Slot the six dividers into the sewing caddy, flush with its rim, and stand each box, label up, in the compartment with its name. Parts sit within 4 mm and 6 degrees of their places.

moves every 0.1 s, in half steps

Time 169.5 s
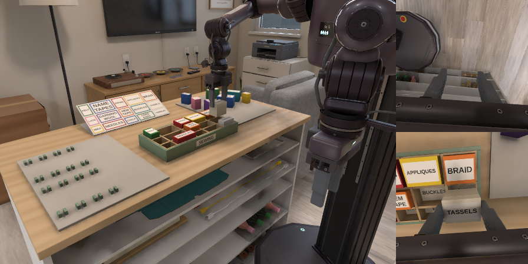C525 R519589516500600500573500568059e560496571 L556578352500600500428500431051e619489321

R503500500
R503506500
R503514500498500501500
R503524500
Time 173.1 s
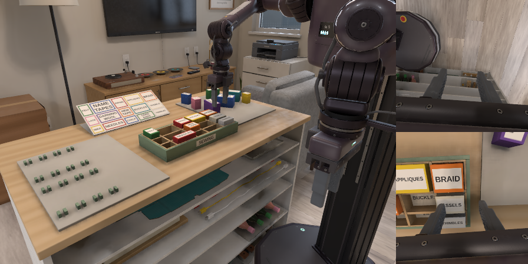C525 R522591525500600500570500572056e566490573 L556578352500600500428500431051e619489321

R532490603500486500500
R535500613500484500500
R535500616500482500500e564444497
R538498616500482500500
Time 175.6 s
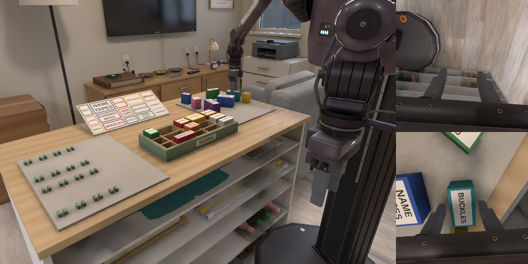C525 R547604611500600500533500594056e581476574 L556578352500600500428500431051e619488321

hold
R504500499
R503498500500502500483
hold
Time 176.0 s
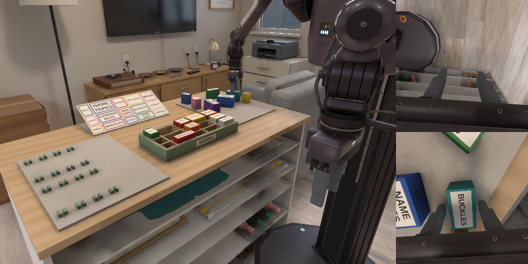C525 R547605611500600500534500594056e580476574 L556578352500600500428500431051e619488321

R502500499
hold
hold
hold
hold
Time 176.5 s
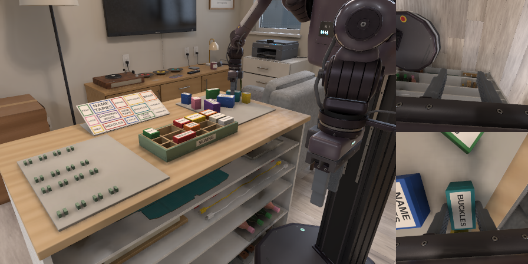C525 R547605611500600500534500594042e580476574 L556578352500600500428500431051e619488321

R502498499501500502497
hold
hold
R502488499
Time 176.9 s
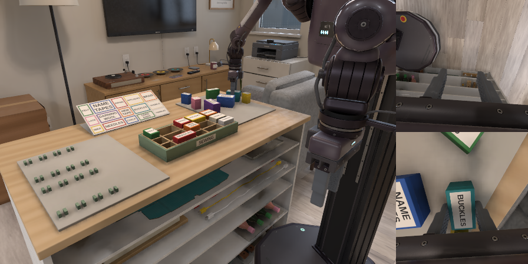C525 R547605611500600500534500594042e581476574 L556578352500600500428500431051e619488321

R502472499500498500500
R501446492e526470493
R496426477500494500500
R486416454500486500500
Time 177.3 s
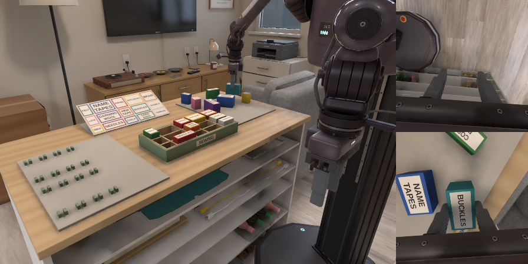C525 R546592608500600500530500595042e586469572 L556578352500600500428500431051e619489321

R476420430500480500500
R463442407500474500500
R457468391500470500500
R456486384499466498500e495494497
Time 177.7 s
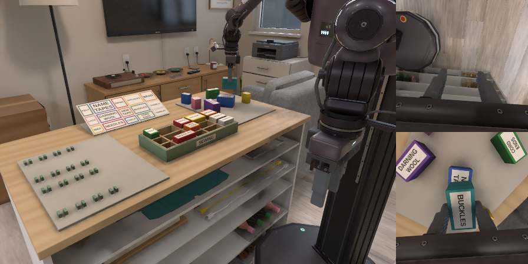C525 R538582586500600501510499600042e589459568 L556578352500600500428500431051e619489321

R456496384499466498500
R456500384498466501500
R456500384498468501500
R458498383500468500500
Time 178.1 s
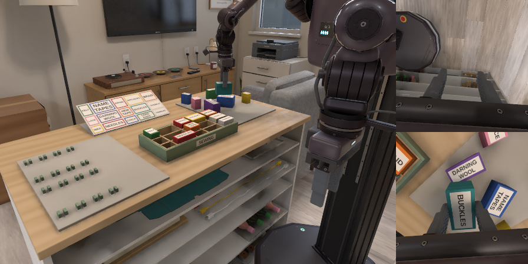C525 R528582561500600500484500599042e585462569 L556578352500600500428500431051e619489321

R458498383500466500500
R456500384498466501500
R454500384498466501500
R456498384499466498500
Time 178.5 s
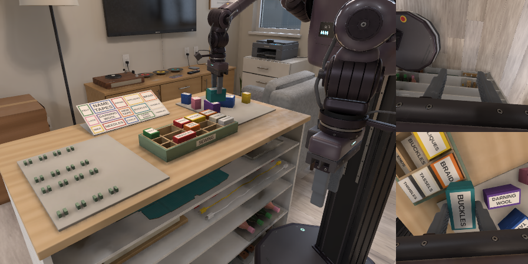C525 R518582535500600500459500591042e573473572 L556578352500600500428500431051e619489321

R460498391500470500500
R472498426500480500500
R488498462500490500500
R496498480498494501500
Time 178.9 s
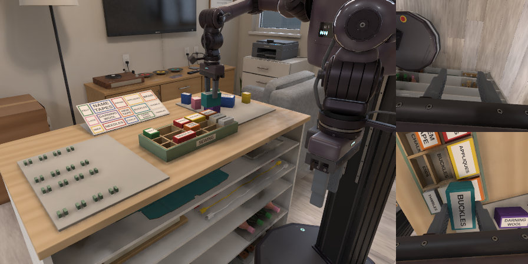C525 R512582521500600500447500585042e562492571 L556578352500600500428500431051e619489321

R495498483498494501500
R494498484500494500500
R494500481500494500500
R496500480500494500500
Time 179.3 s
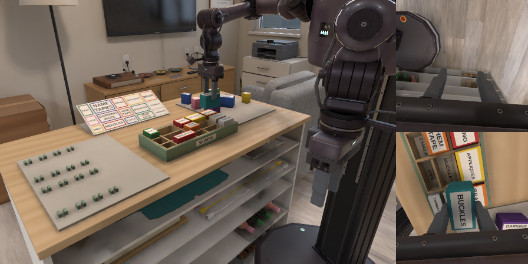C525 R511582517500600500443500582042e559497570 L556578352500600500428500431051e619489321

R497500481500496500500e479520492
R495500483500496500500e478506490
R493498483500496500500e477502489 Le497496503
R495498483500494500500e477502489
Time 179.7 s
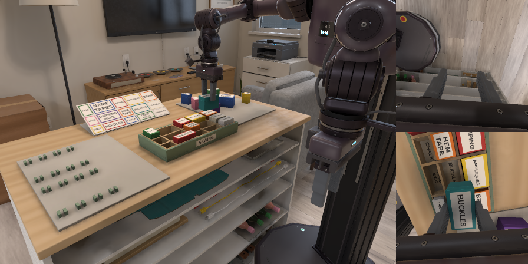C525 R509582513500600500440500580042e555499568 L556578352500600500428500431051e619488321

R493502477501492502500e474504488
R487518461500488500500
R482532449500486500500
R487534461500490500500
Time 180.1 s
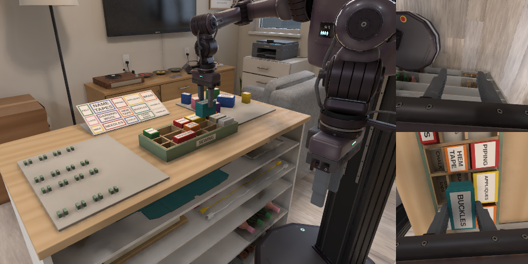C525 R506587504500600500433500574042e547503563 L556578352500600500428500431051e619488321

R494524481
R502510496
R504502499
R503498500500498500500
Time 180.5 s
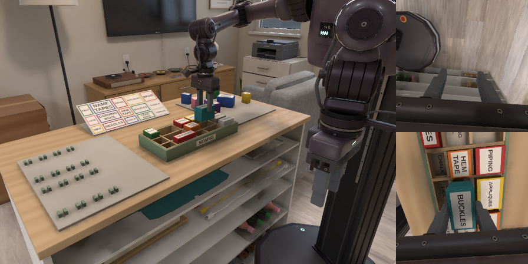C525 R505589502500600500432500574042e545504562 L556578352500600500428500431051e619488321

hold
hold
R501506502498500501500
R503514503
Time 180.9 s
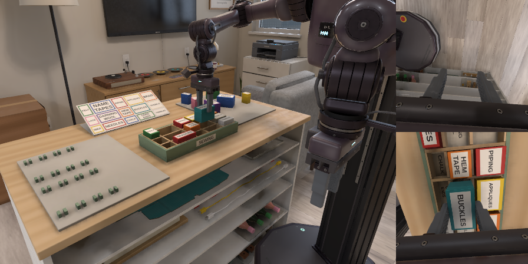C525 R505591503500600500432500573042e545505562 L556578352500600500428500431051e619488321

R503522503
R501526502
R501524502
R501520502
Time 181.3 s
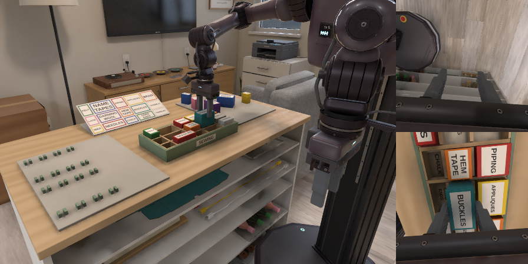C525 R505596503500600500432500573042e545506561 L556578352500600500428500431051e619488321

R503520497
R504520499
R503514500
R502508499
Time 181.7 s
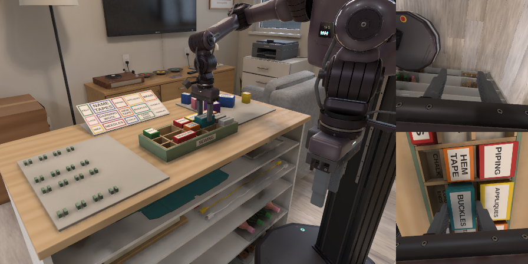C525 R505600503500600499432500573042e545507561 L556578352500600500428500431051e619488321

R503504500
R503500500
hold
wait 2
R502500499
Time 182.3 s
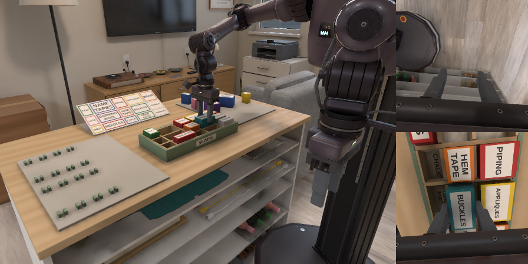C525 R506600503500600499432500573042e544508561 L556578352500600500428500431051e619488321

R503502500
R503504500
R503506500
R502506499
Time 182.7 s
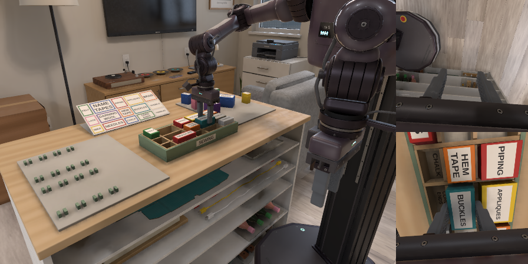C525 R506602502500600499432500573042e544508561 L556578352500600500428500431051e619488321

R500506500501500502500
R501508502
R501508502
R503508500
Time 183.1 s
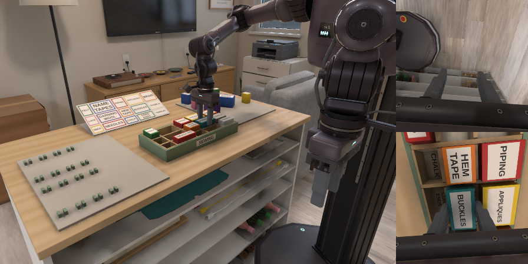C525 R505604502499600500432499573042e544509560 L556578352500600500428500431051e619488321

R503506500
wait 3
R503498500500500500503
hold
R501494502
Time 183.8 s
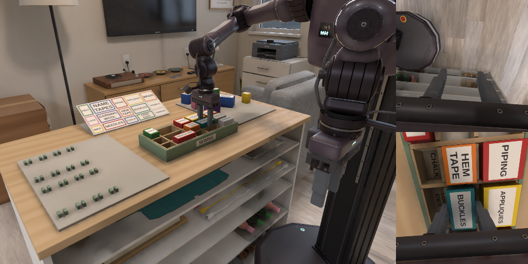C525 R506605502499600500432499573042e544509560 L556578352500600500428500431051e619488321

R501486502
R503480500
R501476502
R504464507500502500500
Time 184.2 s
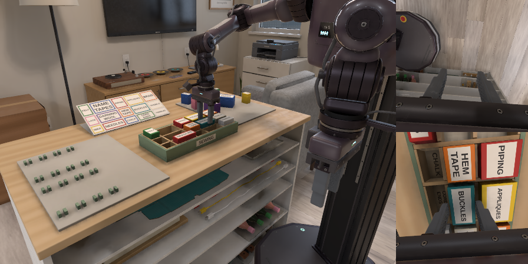C525 R506601503499600500432499573045e544508561 L556578352500600500428500431051e619488321

R510446520500508500500
R517446544500516500524
R525466571500524500500
R534486593500532500500
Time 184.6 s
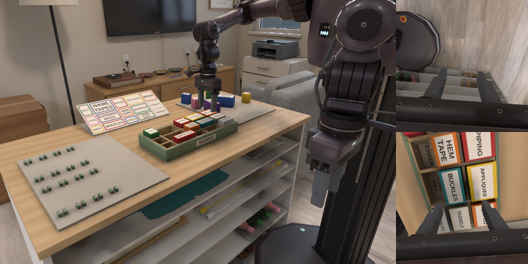C525 R509591512499600500441499581069e553501567 L556578352500600500428500431051e619488321

R540494609500538500500
R542498615499542498500
R542500617499542498500
R542500617500542500500
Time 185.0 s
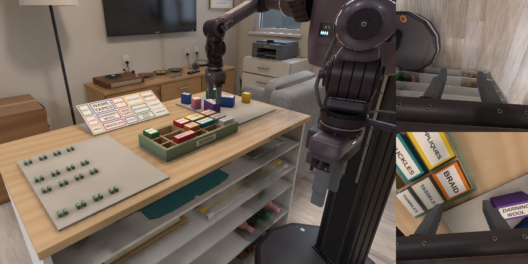C525 R517591537500600500468500595069e572488574 L556578352500600500428500431051e619488321

R542498617501542502500e572456506
R542498615500542500500e566466503
R542500615500542500500
R542500615500540500500
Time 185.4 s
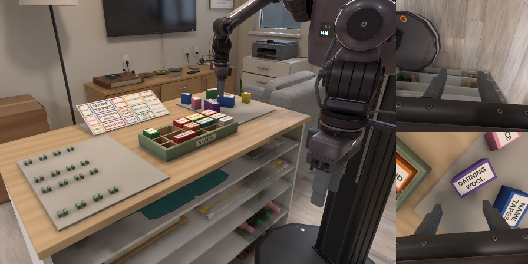C525 R526591563500600500500500600069e586479575 L556578352500600500428500431051e619488321

R540498612500540500500
R536506599500536500500
R529520578500528500500
R521526554503518500500
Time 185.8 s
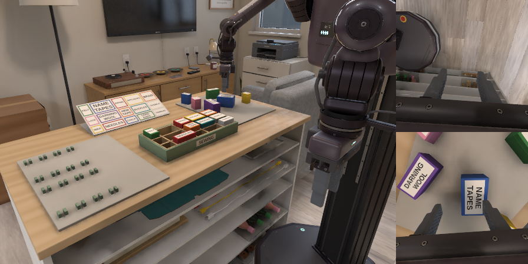C525 R533593585500600499527501596069e591476574 L556578352500600500428500431051e619488321

R511524528503510500500e495514504
R506514510
R504504502500502500500
hold
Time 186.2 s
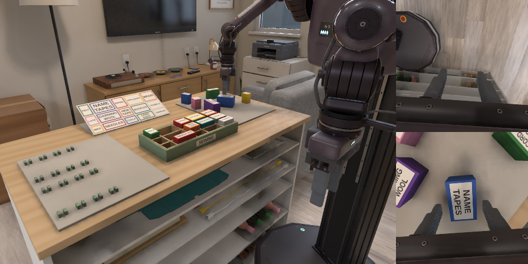C525 R535597589500600500532500595069e590478575 L556578352500600500428500431051e619488321

R502498499
hold
R502504499
R503512500
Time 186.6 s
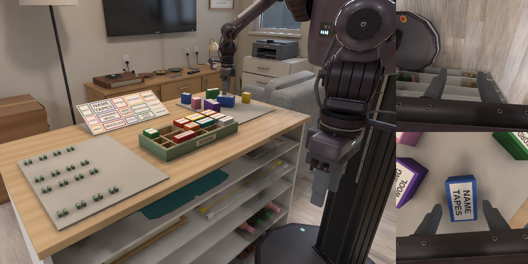C525 R535598589500600500532500595069e590478575 L556578352500600500428500431051e619488321

R503522500
R502532499
R503530500
R503520500
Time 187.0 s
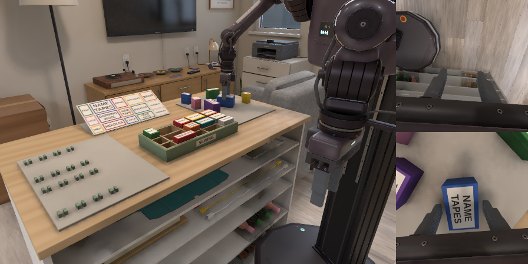C525 R535604589500600500532500595069e586480575 L556578352500600500428500431051e619488321

R502510499
R503504497
hold
hold
